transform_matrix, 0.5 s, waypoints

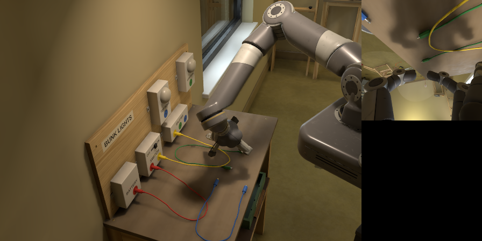R 468 55 93, 10 -56 -82, 100 4 9, 23, tips 0 -24 158, 30 125 157, 0 22 160, -30 123 159. Camera -273 885 976, 66 -50 -56, -64 -76 -7
matrix: 0.014 0.995 0.095 0.468 0.824 0.042 -0.564 0.055 -0.566 0.087 -0.820 0.093; gripper: 0.023; thumb: 0.000 -0.024 0.158; index: 0.030 0.125 0.157; middle: 0.000 0.022 0.160; ring: -0.030 0.123 0.159

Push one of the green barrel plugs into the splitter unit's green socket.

matrix: 0.497 0.827 -0.263 0.452 0.648 -0.555 -0.521 0.004 -0.577 0.088 -0.812 0.087; index: 0.030 0.124 0.156; ring: -0.030 0.125 0.157
